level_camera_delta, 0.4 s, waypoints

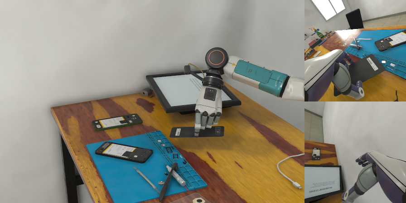R 186 198 1651, 0 100 0, -91 0 40, 93, tips 15 -10 122, 21 103 119, 4 105 123, -13 105 119, -28 101 98. L 120 637 1284, -20 98 4, 15 -1 99, 33, tips 15 -12 111, 15 -86 112, 6 -33 74, -8 -28 68, -17 -31 59. Camera 692, -1 39 92, 100 2 0

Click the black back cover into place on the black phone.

R500500500 L357440465503519506485t500495499i501508499m500500500r500500499l501500501
